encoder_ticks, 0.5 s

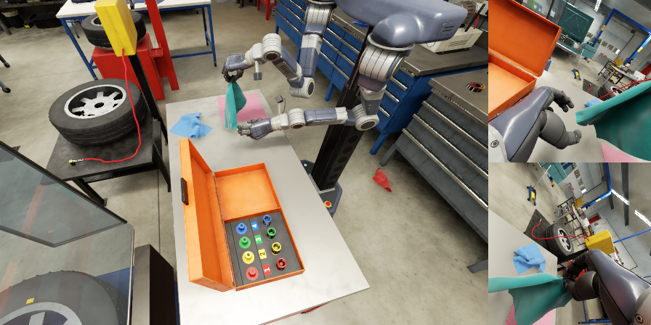R joints -55 42 24 98 -69 -97 11, 500 -103 308, 9 -44 -89, 92 -31 24, 0, tips 16 44 122, 23 57 125, 6 55 124, -10 43 56, -22 41 51. L joints 31 -19 -43 103 11 -22 48, 472 9 136, 45 -77 -45, -86 -50 0, 46, tips 15 -17 124, 24 -77 126, 6 -77 125, -10 -40 66, -22 -39 59. Torso joints 681. Base. Camera 670 765 817, -16 -62 -77, -97 26 -1
1423,2527,2321,3163,1263,945,2171,0,16,44,122,23,57,125,6,55,124,-10,43,56,-22,41,51,2403,1837,1561,3221,2172,1794,2591,46,15,-17,124,24,-77,126,6,-77,125,-10,-40,66,-22,-39,59,681,0,0,2048

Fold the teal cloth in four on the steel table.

1430,2546,2319,3127,1239,937,2207,0,18,64,112,21,45,120,5,46,119,-10,43,56,-21,42,52,2442,1820,1497,3214,1965,1818,2786,45,15,-16,124,24,-77,126,6,-76,125,-10,-40,66,-21,-39,59,681,0,0,2048
